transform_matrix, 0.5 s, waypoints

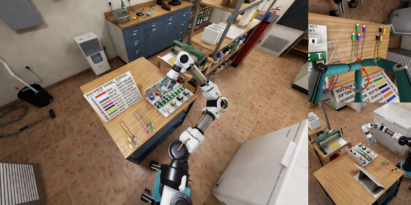R 284 -566 263, 29 51 -81, 75 40 52, 5, tips 0 -1 197, 10 5 199, -14 5 199. Base. Head -71 56. Camera 179 -79 901, 18 -53 -83, -95 -32 0
matrix: -0.592 0.753 0.286 0.284 0.759 0.402 0.512 -0.566 0.271 0.521 -0.810 0.263; gripper: 0.005; thumb: 0.000 -0.001 0.197; index: 0.010 0.005 0.199; middle: -0.014 0.005 0.199
base: 0.000 0.000 0.000
head: -1.246 0.975

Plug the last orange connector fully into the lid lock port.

matrix: -0.860 0.421 0.287 0.234 0.510 0.711 0.485 -0.600 0.000 0.564 -0.826 0.130; gripper: 0.004; thumb: 0.000 0.009 0.193; index: -0.009 -0.006 0.191; middle: 0.006 -0.003 0.192
